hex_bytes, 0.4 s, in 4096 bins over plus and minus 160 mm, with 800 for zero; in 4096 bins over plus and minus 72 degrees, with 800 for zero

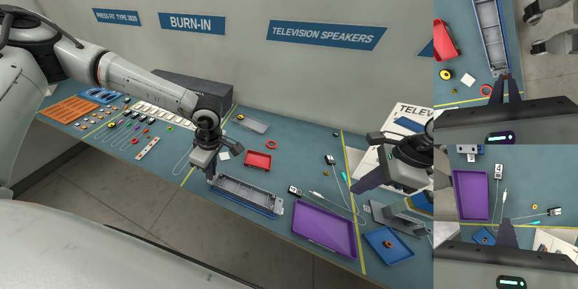R 436 426 200, 0 100 0, 52 0 85, 0. L -21 446 266, 0 100 0, -46 0 -89, 11. Base. Camera 529, 0 74 67, 100 0 0

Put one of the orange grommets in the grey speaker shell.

800800800800800800FF880080297A7FA7FD801EF4800800800
